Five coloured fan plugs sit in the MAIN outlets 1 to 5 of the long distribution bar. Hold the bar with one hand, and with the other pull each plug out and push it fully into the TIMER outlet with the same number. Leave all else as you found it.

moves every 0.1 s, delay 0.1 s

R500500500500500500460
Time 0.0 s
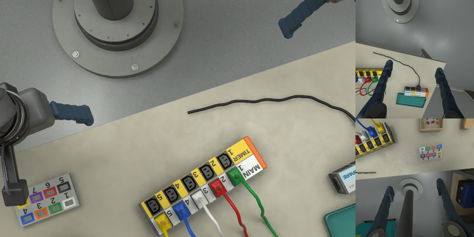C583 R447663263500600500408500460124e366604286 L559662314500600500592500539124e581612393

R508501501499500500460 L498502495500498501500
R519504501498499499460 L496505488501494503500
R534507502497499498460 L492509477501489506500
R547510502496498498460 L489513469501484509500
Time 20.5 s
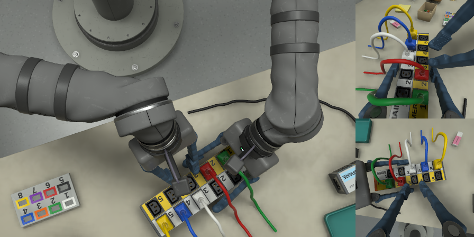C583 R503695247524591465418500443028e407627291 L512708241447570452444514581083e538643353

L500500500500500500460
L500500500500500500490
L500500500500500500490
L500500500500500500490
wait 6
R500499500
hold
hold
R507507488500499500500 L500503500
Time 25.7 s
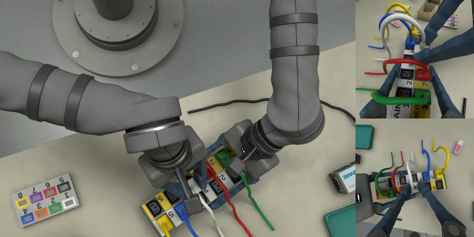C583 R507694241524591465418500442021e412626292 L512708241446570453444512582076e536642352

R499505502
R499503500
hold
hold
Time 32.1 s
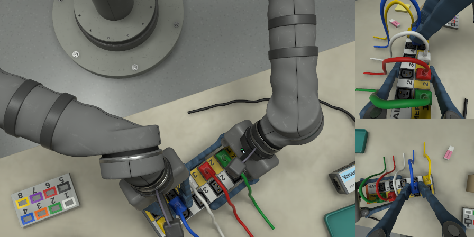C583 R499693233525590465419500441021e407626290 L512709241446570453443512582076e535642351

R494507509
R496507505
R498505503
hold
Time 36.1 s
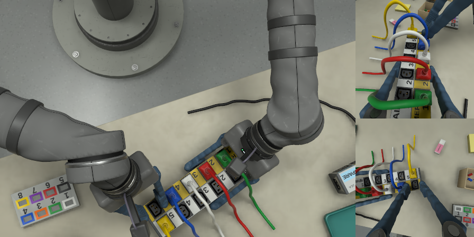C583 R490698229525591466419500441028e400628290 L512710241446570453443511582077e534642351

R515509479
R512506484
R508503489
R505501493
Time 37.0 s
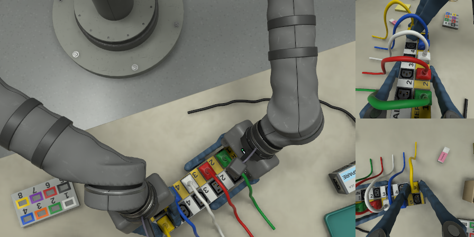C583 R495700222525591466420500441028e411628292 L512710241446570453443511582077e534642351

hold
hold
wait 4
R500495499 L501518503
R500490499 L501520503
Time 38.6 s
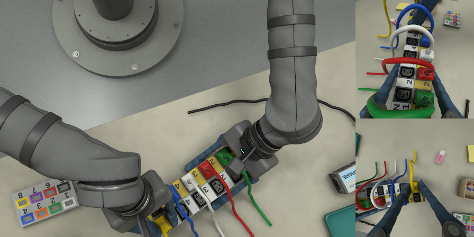C583 R493690225526590465419500441021e403625289 L513710241446569452443511581075e533642350

R490511514e484504498
R494514509e490504500
R496513504
R499509502
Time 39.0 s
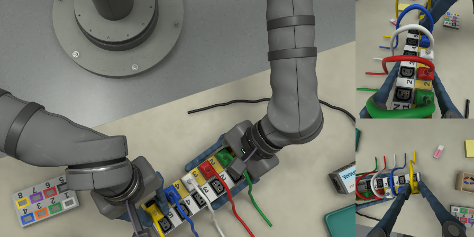C583 R489693229525591466419500441021e399626289 L513710241446569452443511581075e534642351

R499505501
hold
hold
hold
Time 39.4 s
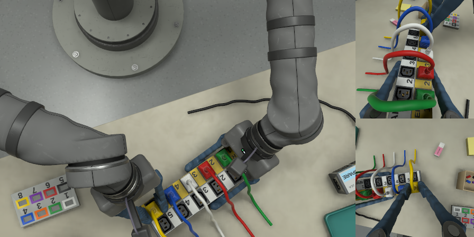C583 R489694229525591466420500441021e398627289 L513710241446569452443511581075e534642351

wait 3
R500501500502500502500
R499501501503500503500
R499501501505500503500
R500501501505500503500
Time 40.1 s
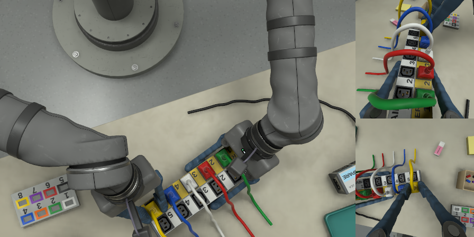C583 R489695230523592468420500441021e400626289 L513710241446569452443511581075e534642351

R500500501504500503500
R500500501
R500500500501500501500
hold
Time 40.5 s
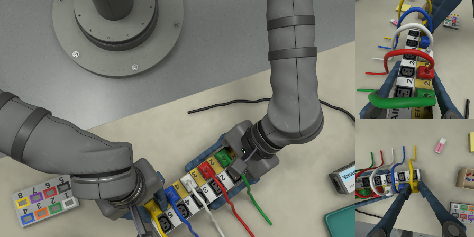C583 R489695230521594472420500441021e403625289 L513710241445569452443511581075e534642351

R500500499
hold
hold
R500502499
R501504499500501500500
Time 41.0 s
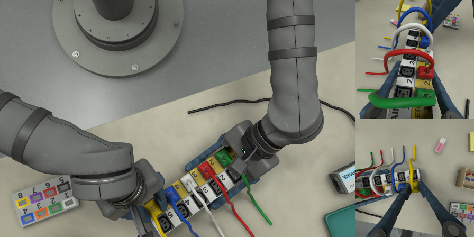C583 R489695230521594472419500441021e403625289 L513710241445569452443511581075e534642351

R501506499
R501508500
R500510500
R500511500 L501517504499501496500
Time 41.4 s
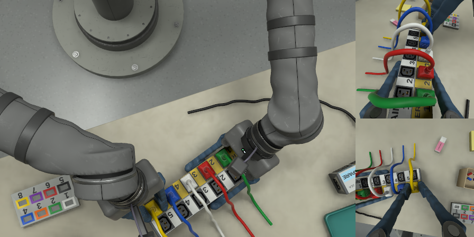C583 R489697230520594472419500441021e403626290 L513710241446569452443511581075e534642351

R500513500
R499515501
R499518502
R498521502 L500517504
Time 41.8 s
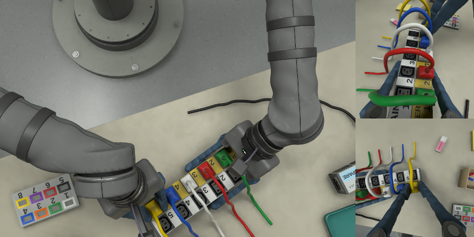C583 R489699230521593471419500441021e403628290 L513710241445569452442510581075e533641350

hold
hold
hold
R499507501 L500509502
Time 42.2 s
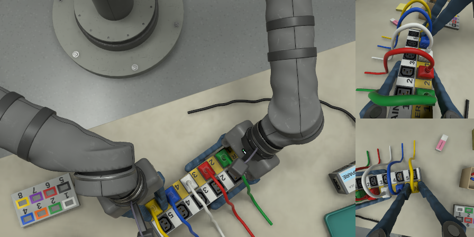C583 R489700230521593471419500441021e403628290 L513710241445569452442510581075e533641350

R500502500502500501510 L500502500498501495521
R500500500502500501507 L500501500
L501501500498501496500
hold
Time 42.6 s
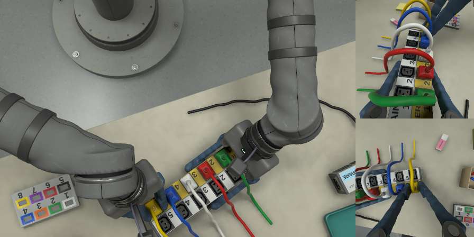C583 R489700230521594472419501441022e403628290 L513710241446569452442511581076e535642351

hold
L499502501
R500498500499500500500 L501501502
R497492504496500498500 L509496509
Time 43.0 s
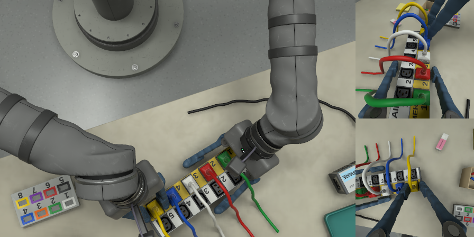C583 R489700230521594472419500441028e404628290 L513710241447570451443513581096e535643352

R493484509493500496500 L520491519500499499500e537504527
R486477519493500496500 L537489530e549504537
R481472528496500497500 L547490537e550502542
R479466531 L553486541e548499543
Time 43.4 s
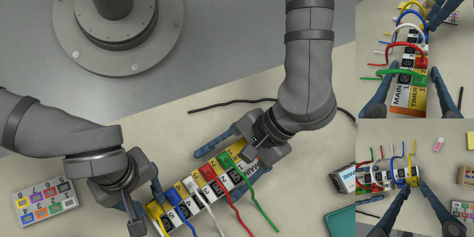C583 R485693235524591465419499441028e391627288 L523707249449570451442514580096e549644363

R479461530 L552478541
R483462524 L548468540
R487468518e483479496 L542462537
R493480510 L533463530
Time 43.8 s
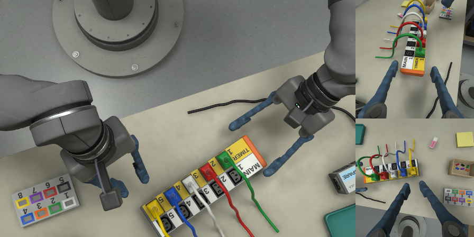C583 R479681244525590465419500442028e381621286 L539698263449570450442514580096e564641377

L525469522
L514480513
L507490506
R500499500
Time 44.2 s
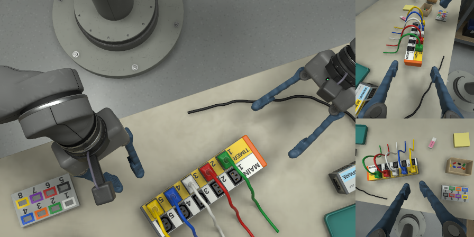C583 R478678245525591466419500441028e380619286 L546690269449570451442514580096e570637383

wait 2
R500500500
hold
R501503499 L499502499
R507515491 L493512490
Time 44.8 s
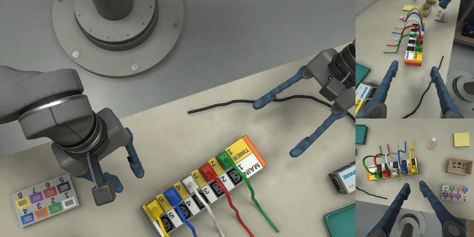C583 R478678245525591466419500441028e380619286 L546690269448570451442514581096e569637383

R514529482500501500500 L485523481
R519541473 L477531474
R521544470 L473532473
R519539472 L473530476
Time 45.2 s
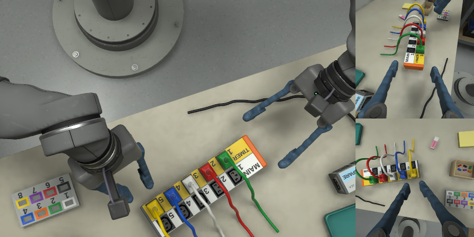C583 R483690237524591466418500442028e389625287 L540698261448570451443513581096e562641375

R517532475 L475527479
R513523481 L480521483499500500500
R509516486 L485516487499500500495
R506510492 L491510491
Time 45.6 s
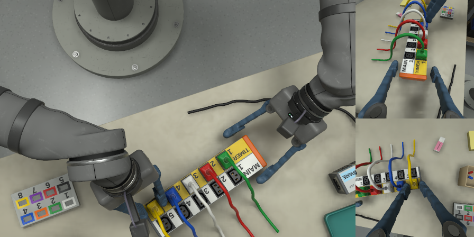C583 R488699230524591466418500442028e398629289 L532706255447570451443514581096e554644368

R503505495 L495506495
R502502498
hold
hold
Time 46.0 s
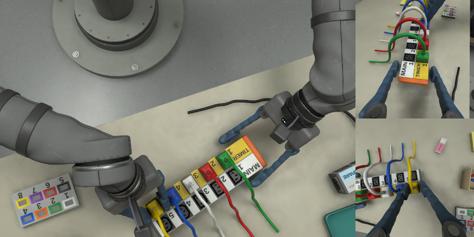C583 R489700229524591466418500442028e400630290 L531708254448570451443514581091e552645366

R500500500500500500472 L500500500500500500460
L500500500500500500460
L500501500500500500460
L500501500500500500490
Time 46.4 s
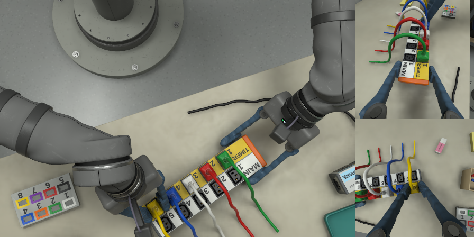C583 R489700229524591466418500442021e400630290 L531708254448570451443514581078e552645366

L500501500500500500490
L500501500500500500490
hold
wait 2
L500501500500500499500
